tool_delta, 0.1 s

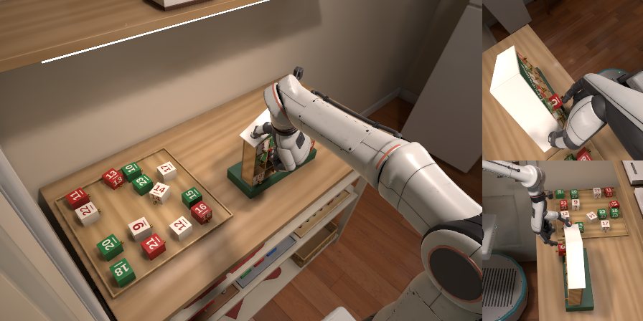R 120 625 694, -43 71 56, 79 60 -15, 56, tips 20 12 176, 22 117 178, 8 62 105, -14 57 94, -30 56 85. Base. Camera 852, 4 71 71, 100 -6 0

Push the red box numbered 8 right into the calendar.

R499510509506501493495t501504500i500500500m500500500r500500500l500500500
